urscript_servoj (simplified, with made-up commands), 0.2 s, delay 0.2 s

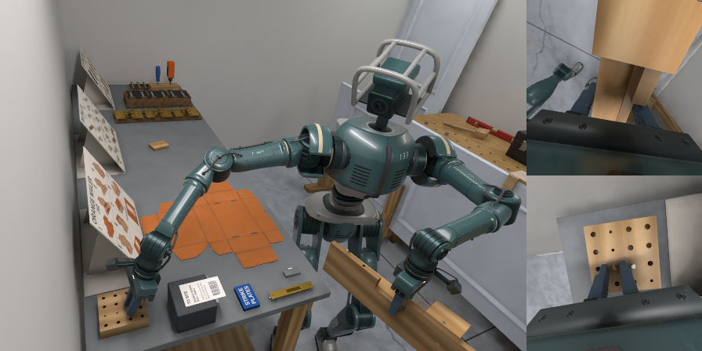R joints 79 75 -105 51 -92 54 -133, 420 -729 46, 14 -32 -94, -91 -42 1, 20. L joints 97 5 -99 72 -80 85 -79, 498 -27 177, 0 0 -100, 57 -82 -1, 58. Torso joints 418. Base. Camera 1076 -538 889, -85 14 -52, 8 99 14
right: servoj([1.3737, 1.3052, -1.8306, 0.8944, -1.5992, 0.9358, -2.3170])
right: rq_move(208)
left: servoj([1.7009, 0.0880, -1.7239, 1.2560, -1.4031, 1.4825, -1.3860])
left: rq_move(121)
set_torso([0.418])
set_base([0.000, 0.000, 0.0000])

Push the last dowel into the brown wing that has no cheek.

right: servoj([1.3763, 1.3099, -1.8310, 0.9021, -1.6031, 0.9374, -2.3135])
right: rq_move(253)
left: servoj([1.7033, 0.0913, -1.7202, 1.2594, -1.4006, 1.4831, -1.3854])
left: rq_move(214)
set_base([0.000, 0.000, 0.0001])
